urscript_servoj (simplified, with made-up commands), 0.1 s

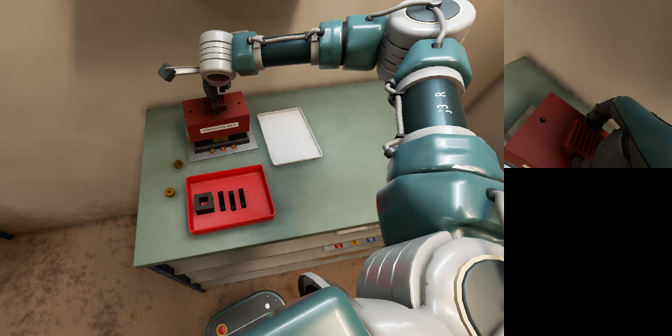R joints 96 44 -106 100 55 -65 78, 620 -143 152, 0 1 -100, 99 -17 0, 37, tips 15 20 124, 24 73 125, 6 73 125, -10 42 56, -22 41 51. Torso joints 777. Base. Head -24 57. Camera 118 -33 605, 49 -22 -84, -41 -91 0
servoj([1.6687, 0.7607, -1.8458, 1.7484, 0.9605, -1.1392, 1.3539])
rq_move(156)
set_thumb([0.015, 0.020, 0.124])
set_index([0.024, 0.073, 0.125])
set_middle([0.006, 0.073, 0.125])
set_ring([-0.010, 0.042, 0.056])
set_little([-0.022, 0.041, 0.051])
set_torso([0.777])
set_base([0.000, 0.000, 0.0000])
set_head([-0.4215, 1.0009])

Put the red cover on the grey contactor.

servoj([1.6631, 0.7537, -1.8739, 1.7451, 0.9411, -1.1152, 1.3788])
rq_move(195)
set_thumb([0.019, 0.061, 0.108])
set_index([0.021, 0.051, 0.119])
set_middle([0.005, 0.051, 0.117])
set_ring([-0.011, 0.041, 0.057])
set_little([-0.021, 0.041, 0.051])
set_base([0.000, 0.000, 0.0004])
